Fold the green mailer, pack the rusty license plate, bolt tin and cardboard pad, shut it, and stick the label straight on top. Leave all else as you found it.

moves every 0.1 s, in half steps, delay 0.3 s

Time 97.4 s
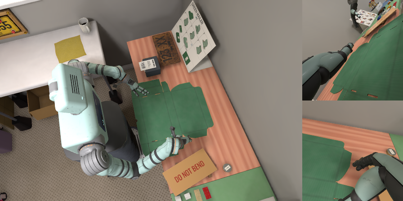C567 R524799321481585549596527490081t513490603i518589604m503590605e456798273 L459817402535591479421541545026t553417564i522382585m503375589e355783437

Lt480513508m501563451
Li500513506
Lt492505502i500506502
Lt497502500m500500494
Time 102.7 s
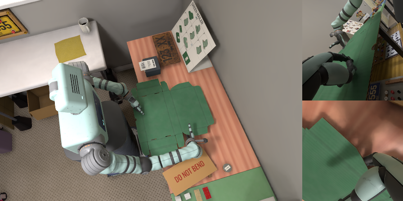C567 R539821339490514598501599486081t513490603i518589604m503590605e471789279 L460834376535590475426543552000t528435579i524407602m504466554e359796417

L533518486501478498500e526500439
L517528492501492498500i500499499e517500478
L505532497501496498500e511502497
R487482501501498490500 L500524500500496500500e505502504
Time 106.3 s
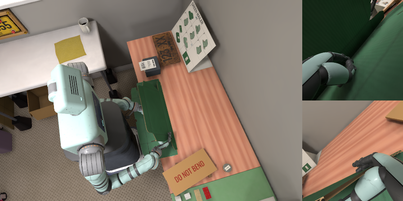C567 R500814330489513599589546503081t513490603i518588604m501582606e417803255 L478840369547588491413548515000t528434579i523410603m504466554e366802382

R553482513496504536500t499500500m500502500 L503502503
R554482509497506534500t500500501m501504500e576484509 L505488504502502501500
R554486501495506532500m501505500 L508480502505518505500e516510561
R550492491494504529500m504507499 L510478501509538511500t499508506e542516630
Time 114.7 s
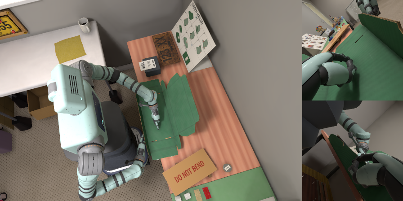C567 R468835321514582555521443580000t528565579i525592602m504533552e399795244 L488838356506598483463518591000t528435580i523407602m504466554e419793425

R542506508466498509500
R530508504475500507500i495500500
R515504504i494499501m500499499 Li502521504
Ri491498501
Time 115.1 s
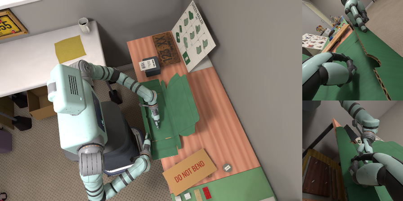C567 R476835321508594534521465592000t528565579i529593601m504535555e414796241 L488837356506598484462518591000t528435580i523407602m504466554e419793425

Ri490499502 Li503521504
Ri489498502
Ri489498502
Ri488499501
R496492501496500501500i488499501
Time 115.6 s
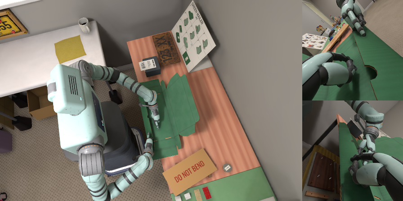C567 R477834321507595531520468593000t528565579i531593601m504534554e416796240 L488837356506598484462518591000t528435580i523407602m504466554e419793425

R482476497498496499500i487498501e486494490 Li503521504
R469474493498492499500i490497501e482490482
R457482490496488501500i494497500e483484479
R452494486493484502500e488484478
R451506488493482502500i499499500
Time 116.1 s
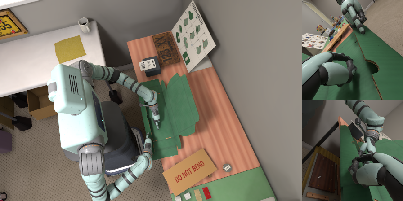C567 R474831320506595531516468593000t528565579i522593602m504534554e414794238 L488838356506598483462518591000t528435580i525407602m504466554e419793425

R467508493498488501500i503502500 Li500522504
Ri505502500
Ri506501500
Li500522505
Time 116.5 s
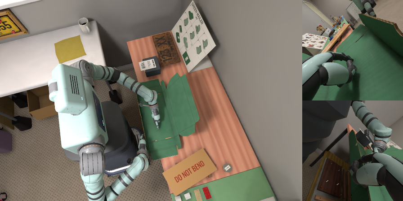C567 R465831318502596528506472596000t528565579i517590602m504534554e412792234 L488838356506598483462518591000t528435580i525407602m504466554e419793425

hold
R500498500498498499500
R510502474498488499500
R526506439496476501500 Li500523505
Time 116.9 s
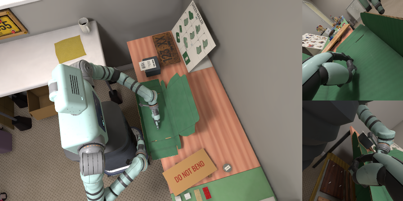C567 R463832318501596528505472596000t528565579i523592602m504534554e412791233 L488838356506598483462518591000t528435580i525407602m504466554e419793425

R532508417496478501500e542460454
R529508411496486499500e517462461
R535500429e520472472 Li499523504
R547490459498498499500e535484485
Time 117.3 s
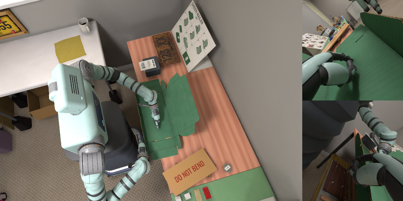C567 R466833311499596526495474596000t528565579i524592602m504534554e418788228 L488838356506598483462518591000t528435580i525407602m504466554e419793425

R554480492e551494498
R558474516e558502508
R547476538i500501499e555510520
R534478555e551516527 Li500522504
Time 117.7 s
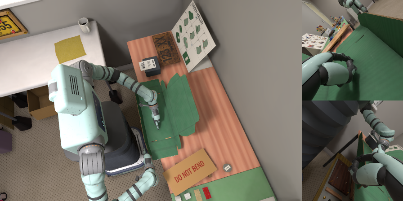C567 R474833296498597525489475596000t528565579i524592602m504534554e423781222 L488837356506598483462518591000t528435580i524408602m504466554e419793425

R517484565500500500500e539520530
R498492566e524522532
R481500559e506522529
R471504550e493522523
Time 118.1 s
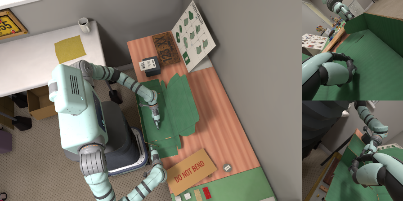C567 R485828304497597524489476596000t528565579i524591602m504534554e437784227 L488837356506598483463518591000t528435580i524408602m504466554e419793425

R477502531
hold
hold
R498498501 Li499522504
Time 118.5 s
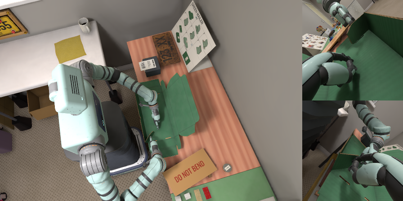C567 R482828315497597524489476596000t528565579i524592602m504534554e438788231 L488837356506598483463518591000t528435580i524408602m504466554e419793425

Ri501501500
hold
R500496500
R516470486
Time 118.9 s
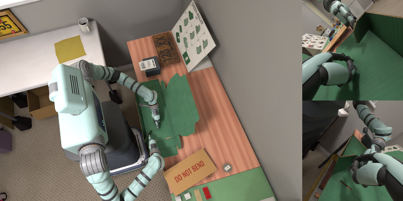C567 R481829317497597524489475596000t528565579i524592602m504534554e437789232 L488838356506598483463518591000t528435580i524408602m504466554e419793425

R538440467
R563450453
R583476449i500499500
R592490447
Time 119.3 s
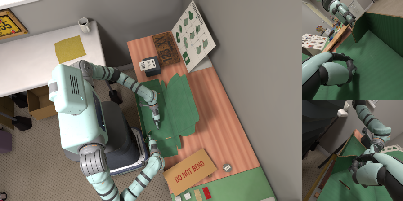C567 R482826315498597524489475596000t528565579i524593602m504534554e439787231 L488838356506598483463518591000t528435580i524408602m504466554e419793425

R594492448e549484512
R594496462
R594500483
R595506510
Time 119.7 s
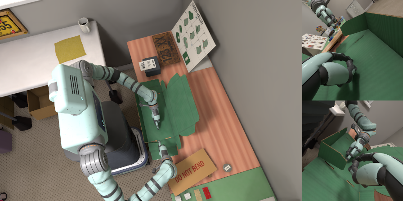C567 R499819304497597525488475596000t528565579i524592602m504534554e449780227 L488838356506598483463518591000t528435580i524408602m504466554e419793425

R595512533 Li500522505
R578534541
R552556538
R516558525
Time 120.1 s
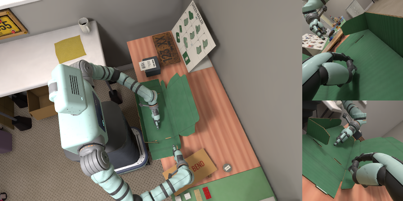C567 R523820300497597525489474596000t528565579i524592602m504534554e467778240 L488837356506598483463518591000t528435580i524408602m504466554e419793425

R485544508 Li499522504
R461514499
R442484498
R437472511 Li499522504
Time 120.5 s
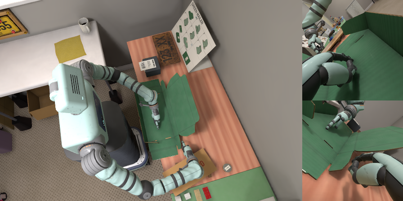C567 R533830307497597525489475596000t528565579i524592602m504534554e473780250 L488838356506598483463518591000t528435580i525407602m504466554e419793425

R439472531
R455480550 Li499521504
R470488562
R488498565
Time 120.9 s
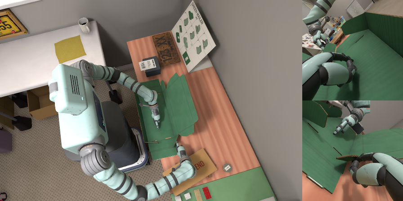C567 R522829307498597524489476596000t528565579i524592602m504534554e464782243 L488837356506598483463518591000t528435580i524408602m504466554e419793425

R502506561 L495514505
R506504539 L495496505
Ri500502500 L495472505
R493470488 L495446503
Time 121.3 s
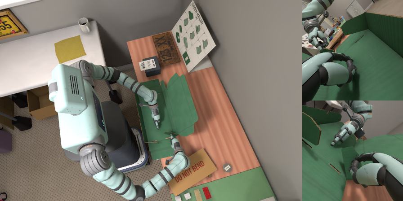C567 R515827319498597524489476596000t528565579i524591602m504534554e463785245 L488838356506598483463518591000t528435580i524408602m504466554e419793425

R485438465 L496428501504500501500i500501500
R475442443510504501500i499501500 L485434494507482506500i501485497e507490510
R463466425522510502500i499500500 L477448487511460512500i501482496e497504495
R456482415531512502500i500499500 L468462483512448516500i500485497e492514483
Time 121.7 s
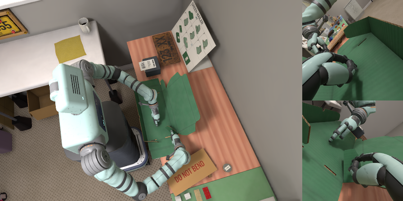C567 R516826323497597524489476596000t528565579i525593602m504534554e465785246 L488831356505599486463515592000t528435580i523427606m504466554e421791428

R454488414532514503500 L464472481512444518500i500493498e494518471
R448494419531514502500 L465478484512444518500i500497499e494522461
R438500426527516499500 L467478484514444516500e498522449
R429506434523516498500 L467480484514442516500e500524440
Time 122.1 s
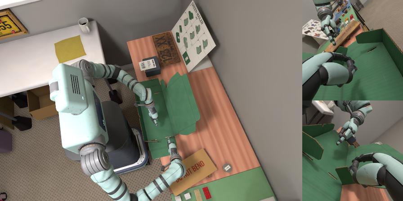C567 R509817308499593538495462592000t528565579i524593602m504534554e452783232 L483820354500600494441505580000t528435580i524411603m504466554e420791428

R423510441521516498500 L467480484512442518500
R420510444521516500500 L465480484512444518500e510516434
R422508445521516500500 L465480486514446518500e520504445
R448506464513512499500 L477486492509464511500e517498463
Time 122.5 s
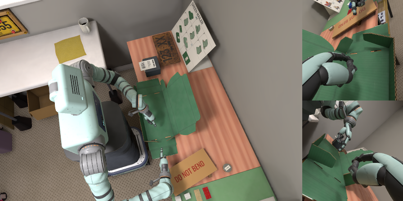C567 R496817292504583556505444583000t528565579i524592602m504534554e428784225 L476816351488599501413489548000t528435580i524408602m504466554e420796417

R481502486 L492494498505486504500e509498484
R498500501502500501500
L499500502
R499498502
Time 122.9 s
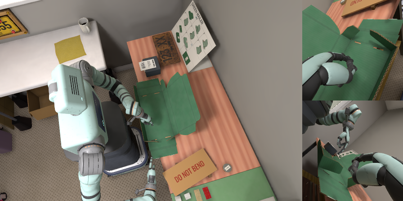C567 R482818281512575565513433573000t528565579i524592602m504534554e407783225 L469812348477597502403477512000t528435580i524408602m504466554e422798406

hold
hold
hold
R498498501
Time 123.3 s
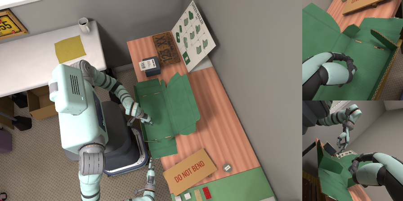C567 R481819281512574566513433573000t528565579i524592602m504534554e407783225 L469812348476597503403476510000t528435580i524408602m504466554e422798405

L499498504
hold
hold
hold
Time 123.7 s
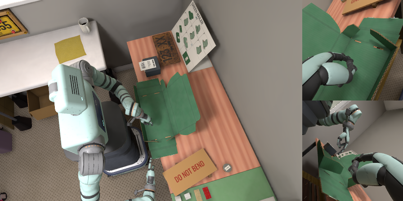C567 R481819281512574566513433573000t528565579i524592602m504534554e407783225 L469812348476597503403476510000t528435580i524408602m504466554e422798405

Lt500503504i499500501m500501502
Lt498519517i497501501m500502514
Lt493542526i495503502m500484541
Lt490562521i495503502m499459548
Lt489556509m499448536
Lt490540499i498502501m499461514
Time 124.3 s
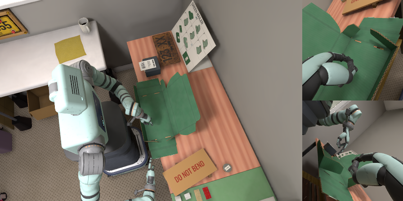C567 R481819281512574566513433573000t528565579i524592602m504534554e407783225 L469812348476597503403476510000t528439585i523407602m504468557e422798405

Lt493521496m500480501
Lm500488499
hold
hold
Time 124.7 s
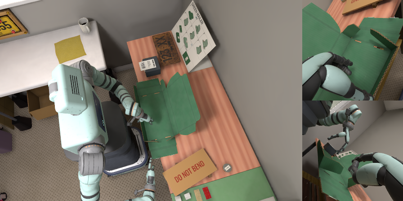C567 R481819281512574566513433573000t528565579i524592602m504534554e407783225 L469812348476597503403476510072t516501606i518411604m504422606e422798405

hold
Rt499495506i499500500m500499503
Rt497477520i497499501m500499518
Rt492446527i495498502m500522544
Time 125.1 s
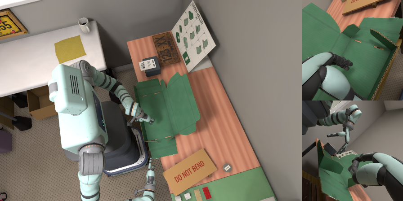C567 R481819281512574566513433573000t528565579i524592602m504534554e407783225 L469812348476597503403476510081t513511603i518411604m504410605e422798405

Rt489436519i495497502m499550547
Rt488448507
Rt491467497m499534510
Rm500519500
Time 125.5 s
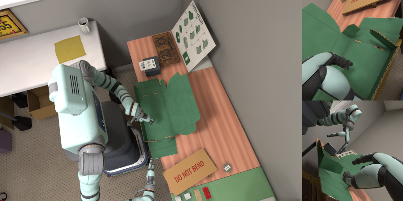C567 R481819281512574566513433573019t524534604i521592603m504539586e407783225 L469812348476597503403476510081t512511603i518411604m504410605e422798405

Ri499500500
hold
hold
hold
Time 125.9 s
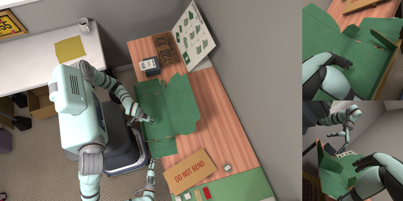C567 R481819281512574566513433573081t513491604i518589604m503586606e407783225 L469812348476597503403476510081t512511603i518411604m504410605e422798405

L492532508e500492535
R498504501 L486566513e493492554
R490540499498502499500 L494568513
R483580495498504499500 L504558507
R481594495500504500500 L510546503
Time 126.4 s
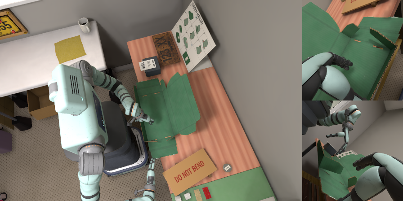C567 R481819281512574566513433573081t513490603i518589604m504590605e407783225 L468815348476597503403476510081t512511603i518411604m504410605e422798408

R486592498500504500500 L512536503
R492580508498502501500 L509526505
R498560522496500501500 L501522502
R501532542 L497522503
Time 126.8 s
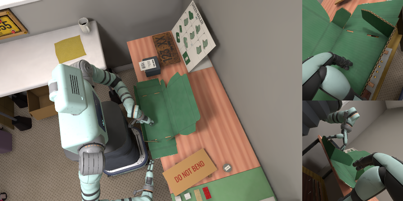C567 R478834280514574566515433572081t513490603i518589604m504590605e406788231 L468829350476597503404476510081t512511603i518411604m504410605e421797414

R503508557500500500500 Lt501497501m500496501
R501496563502500499500 Lt501496501m501496502
R499492564502500499500m502506499 Lm502495502
R498486549504500499500 Lm503495502
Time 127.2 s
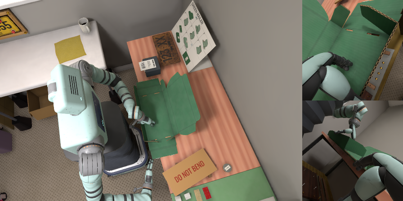C567 R477847284514574565516433573081t513490603i518589604m503588606e409794238 L470831350479598503403479510081t512513602i518411604m502413604e421796416

R499480539507500498500m500502499 Lt500498501m503494503
R501474532511500499500m500502499 Lm504494503
R505472526511500499500t500502501i500498501m500500499 Lm504493502
R509470526511500497500
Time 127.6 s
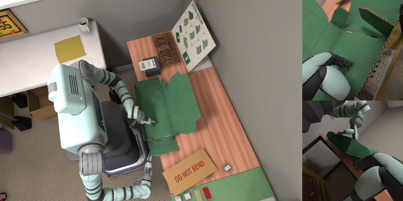C567 R476846296515572568515430570081t513490603i518589604m504589606e407797244 L470832350480598503402480510081t513510603i518411604m501413604e421796416

R511470526509500498500t500504501i500498501m500498500 L499520502499504512500t500498500m504495501
R513470529i500498501m500499500 L500520506499516512500
R514472531502498501500t500511502i500493502m500496500 L501520513501528513500
R515474533500496500500t500519503i500489502m500494500 L502520515501534513500t499500500
